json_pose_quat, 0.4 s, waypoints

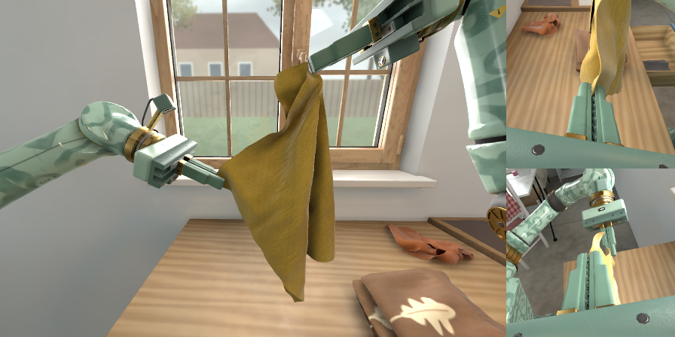R 543 -71 1262, -2 90 -43, 100 3 1, 1. L 570 82 1081, -1 -90 -43, -98 10 -19, 2. Base. Head 3 14. Camera 281 5 1178, 97 5 -25, 5 -100 0
{"right": {"position": [0.543, -0.071, 1.262], "rotation": [0.379, -0.586, -0.610, -0.375], "gripper": 0.001}, "left": {"position": [0.570, 0.082, 1.081], "rotation": [0.337, 0.526, -0.661, 0.415], "gripper": 0.002}, "base": [0.000, 0.000, 0.000], "head": [0.049, 0.251]}

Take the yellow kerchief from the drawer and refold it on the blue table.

{"right": {"position": [0.555, -0.086, 1.202], "rotation": [0.383, -0.594, -0.575, -0.411], "gripper": 0.000}, "left": {"position": [0.566, 0.122, 1.139], "rotation": [0.101, 0.580, -0.688, 0.424], "gripper": 0.000}}
